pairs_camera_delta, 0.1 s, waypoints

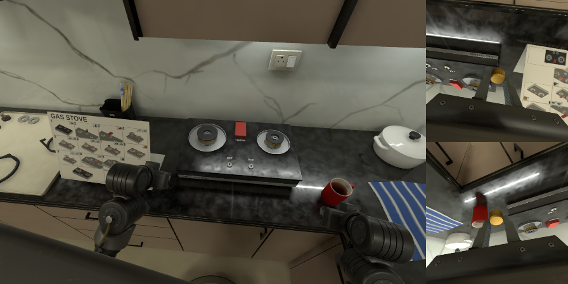R 352 214 582, 14 13 98, -97 -18 16, 29. L -173 116 667, 13 13 98, -97 -18 16, 29. Base. Camera 771, 0 -65 -76

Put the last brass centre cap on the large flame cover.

R: position x=+1 y=+0 z=-1 rotation rx=-0.3 ry=-0.2 rz=+0.0 grip=-6 | L: position x=+1 y=+0 z=+0 rotation rx=+0.1 ry=+0.4 rz=+0.4 grip=-6 | base forward=+0 left=+0 turn_left=+4.2
